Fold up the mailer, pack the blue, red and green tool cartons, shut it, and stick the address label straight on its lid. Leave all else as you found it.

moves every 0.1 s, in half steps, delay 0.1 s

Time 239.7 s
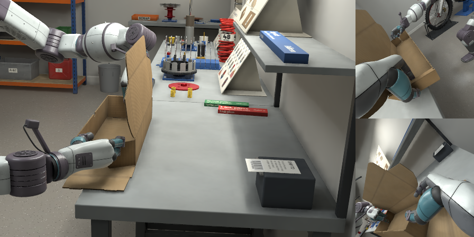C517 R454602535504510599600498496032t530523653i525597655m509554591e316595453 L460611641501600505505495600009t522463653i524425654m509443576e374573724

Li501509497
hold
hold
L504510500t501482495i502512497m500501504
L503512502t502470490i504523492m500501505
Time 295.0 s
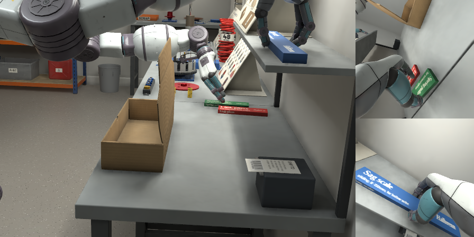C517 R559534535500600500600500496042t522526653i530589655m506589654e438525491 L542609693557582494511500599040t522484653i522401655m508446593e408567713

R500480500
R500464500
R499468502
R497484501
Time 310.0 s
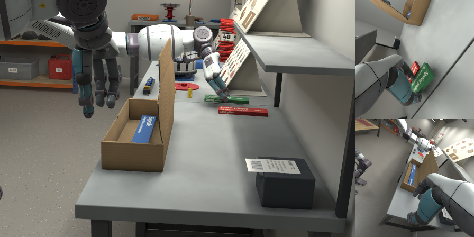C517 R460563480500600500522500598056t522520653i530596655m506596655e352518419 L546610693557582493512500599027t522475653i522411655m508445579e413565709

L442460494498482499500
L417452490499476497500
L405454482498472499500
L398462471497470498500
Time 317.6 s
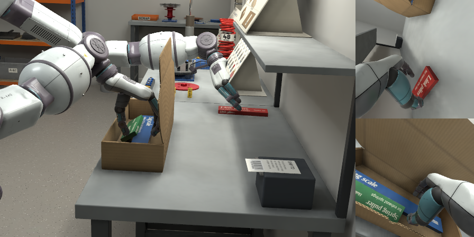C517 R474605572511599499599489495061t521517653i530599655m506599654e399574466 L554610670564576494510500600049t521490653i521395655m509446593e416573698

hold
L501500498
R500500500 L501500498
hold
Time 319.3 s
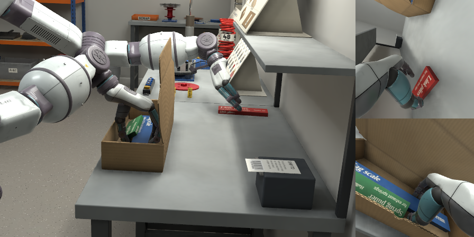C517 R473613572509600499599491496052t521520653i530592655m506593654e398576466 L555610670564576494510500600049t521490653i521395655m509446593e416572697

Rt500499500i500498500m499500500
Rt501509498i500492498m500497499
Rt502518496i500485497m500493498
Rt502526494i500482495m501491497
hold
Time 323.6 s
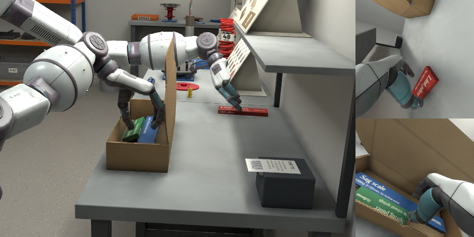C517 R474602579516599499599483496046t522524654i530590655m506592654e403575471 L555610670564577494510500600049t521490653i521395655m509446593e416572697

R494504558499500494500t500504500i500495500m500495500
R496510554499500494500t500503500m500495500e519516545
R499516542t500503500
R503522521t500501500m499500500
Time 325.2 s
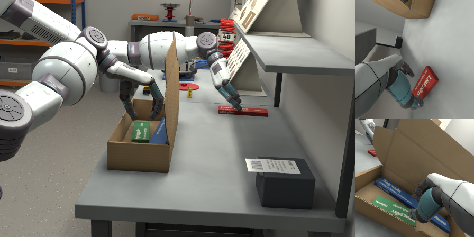C517 R474596589519598499598481497036t521529653i530585655m506585654e409577482 L555610670564576494510500600049t521490653i521395655m509446593e416572697

R478430396496464514500t500499500i500502500e457426373
R479442380497454512500t500497500i500503500m500503500e430416356
R481452374497448512500t500498500e411408353
R483454371498446511500t500497500i500503500m500503500e398402362
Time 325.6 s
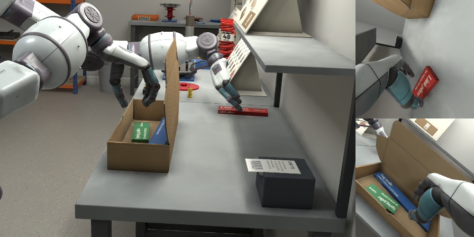C517 R469583568510599500597490523040t521528653i530588655m506588654e402563459 L555610670564577494510500600049t521490653i521395655m509446593e416572697

R483452371498446511500m500502500e395398378
R483454371500446512500t500497500i500503500m500503500
R485456372500444512500i500501500
R489460377499442509500t500497500i500503500m500503500
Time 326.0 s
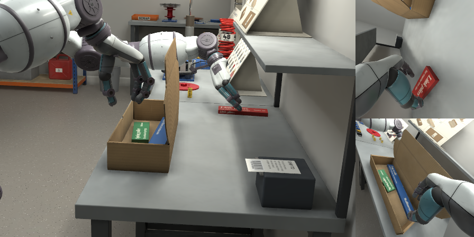C517 R465575541503600499581498559046t521525653i530592655m506592654e381543434 L555610670564577494510500600049t521490653i521395655m509446593e416572697

R493464381501440506500i500502500m500501500
R495470388502440504500t500497500i500503500m500502500
R499472390501440503500
R498474392501440503500t500497500i500502500m500503500
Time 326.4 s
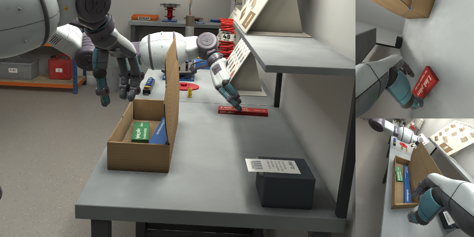C517 R464568517501600499549500587052t521522653i530594655m506594654e366531425 L555610670564576494510500600049t521490653i521395655m509446593e416572697

R498476406501446503500m500502500
R498484444501468503500
hold
R501498498t501500500
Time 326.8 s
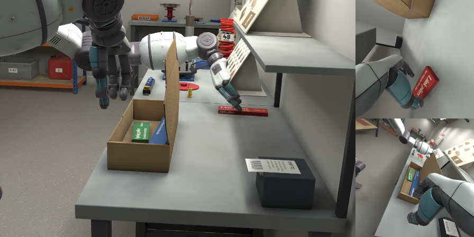C517 R463564502501600501521499598056t521520653i530596655m506596654e364529423 L555610670564577494510500600049t521490653i521395655m509446593e416572697

hold
L502502501
L504504500
L506508499
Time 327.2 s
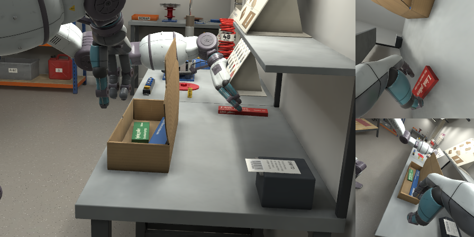C517 R464564502500600500521500598056t521520653i530596655m506596654e364529424 L555610670564577494510500600049t521490653i521395655m509446593e416572697

L506510499
L507510500
L507508500
L508510498
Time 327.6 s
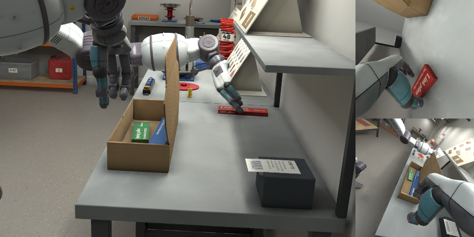C517 R464564502500600500521500598056t521520653i530596655m506596654e364529424 L556612670564576494510500600049t521490653i521395655m509446593e417572696

L507510500
L507508500
L507508500
L507510500
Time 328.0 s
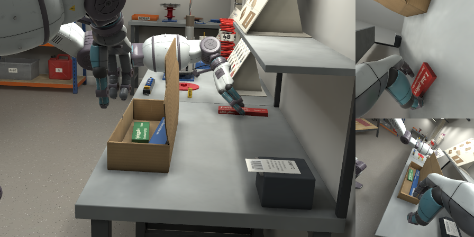C517 R464564502500600500521500598056t521520653i530596655m506596654e364529424 L558614670564577494510500600049t521490653i521395655m509446593e419571694

L507510500
L507510500
L507510500
L500500500
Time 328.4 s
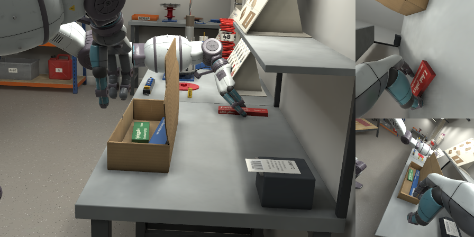C517 R463564502500600500521500598056t521520653i530596655m506596654e364529424 L559615670564576494510500600049t521490653i521395655m509446593e420570693

hold
hold
hold
hold
L500502500
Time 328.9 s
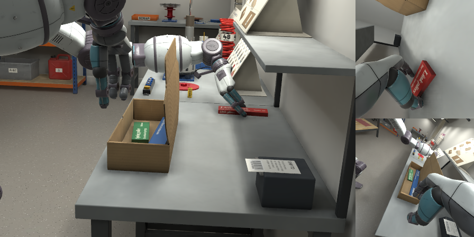C517 R464564502500600500521500598056t521520653i530596655m506596654e364529424 L559615670564576494510500600049t521490653i521395655m509446593e420570693

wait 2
L500500500t500497500
Lt500493500i500503500
Lt500490500i500507500
Lt501489500i500510500
Lt501489500i501511500
Lt501503500i501511500
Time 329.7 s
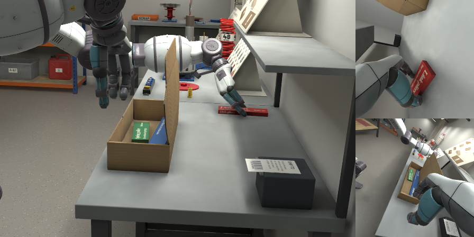C517 R464564502500600500521500598056t521520653i530596655m506596654e364529424 L559615670564576494510500600038t521482653i521401655m509446593e420570693

Li501511500
Lt501496499i501505499m500500499
Lt501484498i502510497m500500496
Lt501476497i502517496
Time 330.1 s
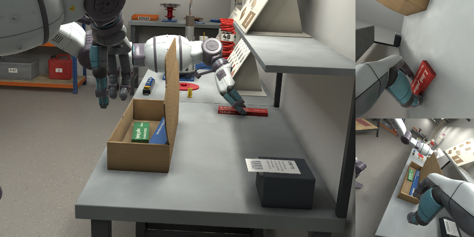C517 R464564502500600500521500598056t521520653i530596655m506596654e364529424 L559615670564576494510500600034t521483653i522410655m509446593e420570693

Li502519496m500500496
Lt502478497i503521496m500500496
Lm500500496
Lm500500496
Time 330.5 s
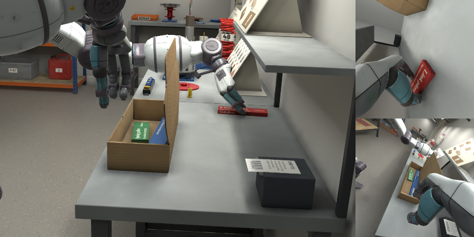C517 R464564502500600500521500598056t521520653i530596655m506596654e364529424 L559615670564576494510500600030t521478653i522409654m509446587e420570693

hold
L500498500m500500496
L500492500
L500480500m500500496
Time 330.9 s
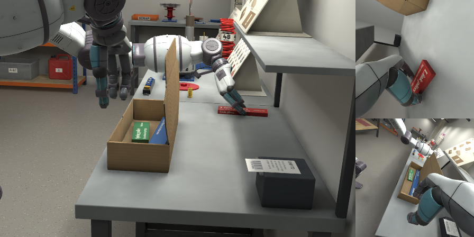C517 R464564502500600500521500598056t521520653i530596655m506596654e364529424 L559615670564576494510500600030t521478653i522409654m509446583e420570693

L500468500
L500470500m500499498
hold
hold
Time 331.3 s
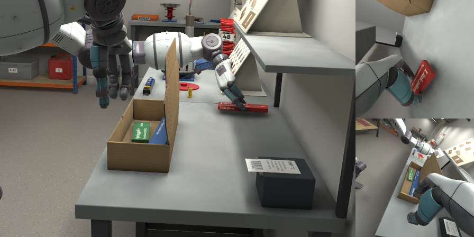C517 R464564502500600500521500598056t521520653i530596655m506596654e364529424 L559610670564577494510500600030t522478653i522409654m509445579e420569694

hold
hold
hold
hold
L497496501
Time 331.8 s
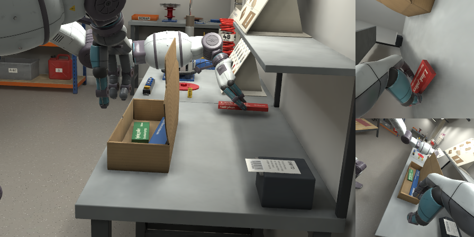C517 R464564502500600500521500598056t521520653i530596655m506596654e364529424 L559610670564577494510500600031t522478653i522409654m509445579e420569694

hold
hold
hold
L464488508497494501500
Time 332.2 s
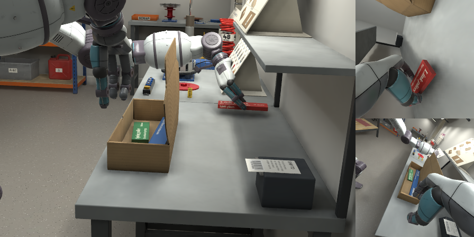C517 R464564502500600500521500598056t521520653i530596655m506596654e364529424 L559610670564577494510500600031t522478653i522409654m509445579e420569694

L428476516497488501500
L401472522497482498500
L394470518493480496500
L387472513492476497500
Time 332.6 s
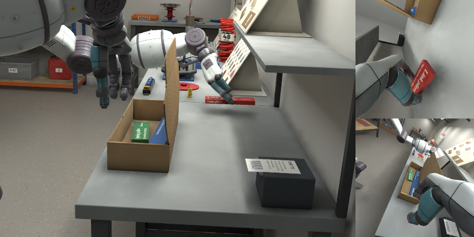C517 R464564502500600500521500598056t521520653i530596655m506596654e364529424 L544605673565576499500502600031t522478653i522409654m509445579e406577704

L386472508492474497500
L389474503492474497500
L396476500494474498500
L403476493493472500500
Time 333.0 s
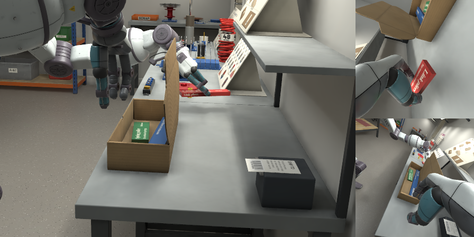C517 R464564502500600500521500598056t521520653i530596655m506596654e364529424 L521600675566575508481506598031t522478653i522409654m509445579e381585719

L409478487494472501500
L414480478494472501500
L415480470497472501500e435530494
L417478459496472502500e448542477
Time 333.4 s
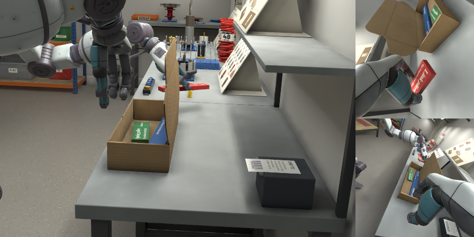C517 R464564502500600500521500598056t521520653i530596655m506596654e364529424 L502595672563576518461510592031t522478653i522409654m509445579e363587725

L423474449498470503500e465548461
L432472440498468503500e487550446
L439472432500466504500e504552434
L448472425501466506500e528554423
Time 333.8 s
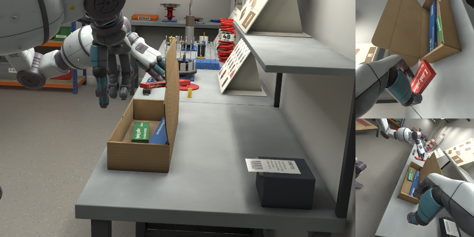C517 R464564502500600500521500598056t521520653i530596655m506596654e364529424 L486590662556577530442511581031t522478653i522409654m509445579e354597718

L456472417502466504500e545550410
L460474413502466504500e558548402
L467476410501466506500e568540394
L473484405503466507500e577534383
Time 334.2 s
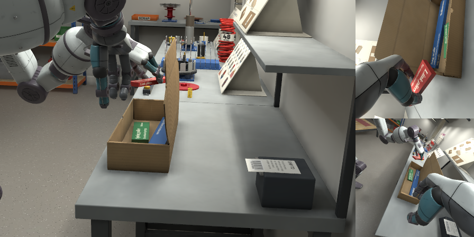C517 R464564502500600500521500598056t521520653i530596655m506596654e364529424 L476585646545578543424509564031t522478653i522409654m509445579e361607701

L482490398505466508500e580526375
L489498394506464506500
L498502392506464506500
L507512393506464506500
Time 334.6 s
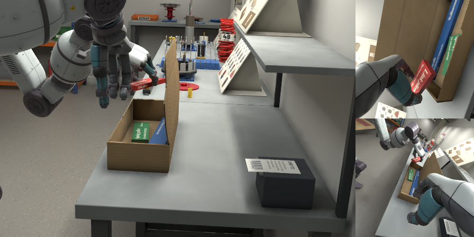C517 R464564502500600500521500598056t521520653i530596655m506596654e365529424 L472583626530579554410505543031t522478653i522409654m509445579e376613676

L514518400506466506500
L521526407507468504500
L523530415507470504500
L522536429505472503500
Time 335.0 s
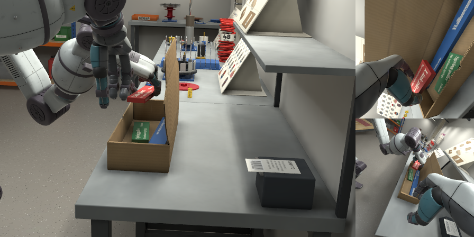C517 R464564502500600500521500598056t521520653i530596655m506596654e365529424 L475588607513578562402501519031t522478653i522409654m509445579e387613652

L519542444502476501500
L509550468500486496500e492504476
L499554487500494493500e473514509
L493558500499500490500
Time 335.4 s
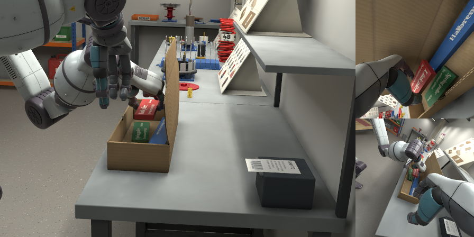C517 R464564502500600500521500598056t521520653i530596655m506596654e364529424 L477599598503577564400502503031t522478653i522409654m509445579e388613639

L492554502499502490500
L494536501
L498512499499500497500
hold
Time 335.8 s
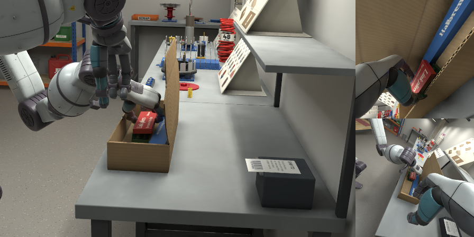C517 R464564502500600500521500598056t521520653i530596655m506596654e364529424 L476606598507576564400506504031t522478653i522409654m509445579e382616642

hold
hold
L499504502
L497510501
L497514501
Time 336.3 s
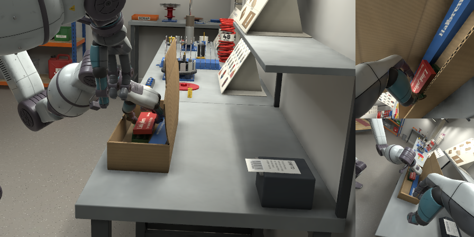C517 R464564502500600500521500598056t521520653i530596655m506596654e364529424 L476607598507577564400506504031t522478653i522409654m509445579e382616642

L498514499t502484497i502516497
L497510501t501495499i501506499
Lt500501500i500499500
hold
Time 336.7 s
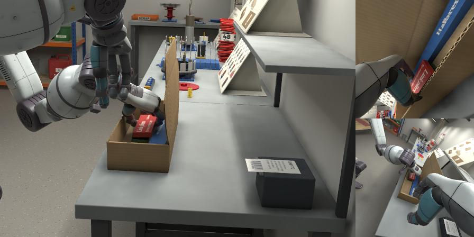C517 R464564502500600500521500598056t521520653i530596655m506596654e364529424 L476609598507577564400506504032t521479653i522408655m509445579e381617642

Lt501501500
Lt501501500i500499500
Lt501503500i500497500
Lt501506500i500494500m500501504
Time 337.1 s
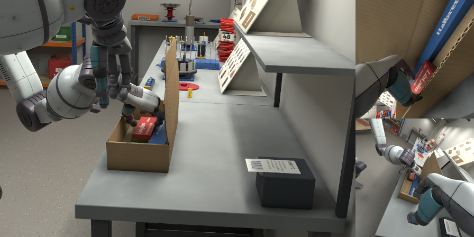C517 R464564502500600500521500598056t521520653i530596655m506596654e364529424 L476609598507577564400506504034t521480653i522407655m509445579e381617642

Lt500506500i499495500m500502508
Lm500502509
L498492499m500500508
L496448500t501504500i500498500m500499506
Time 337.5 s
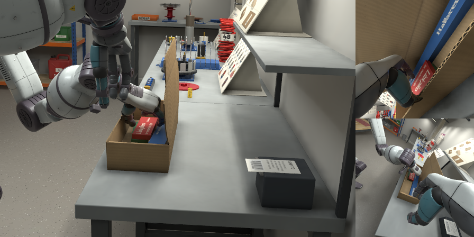C517 R464564502500600500521500598056t521520653i530596655m506596654e364529424 L476609598507577564400506504039t521484653i521401655m509447587e381617642

L488398500m500499504e546478487
L465378499t500503499i500499500e541480476
L444394502t500499500e499500442
L454436502t500497500e479508444
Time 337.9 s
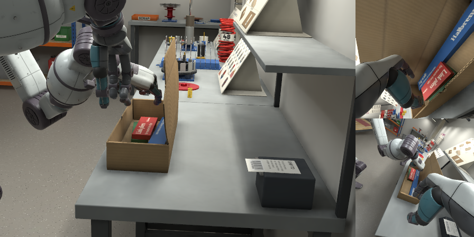C517 R464564502500600500521500598056t521520653i530596655m506596654e364529424 L471589598508577563400507504044t522487653i521400655m509446592e387614640

Le486504470
L499498502
hold
hold
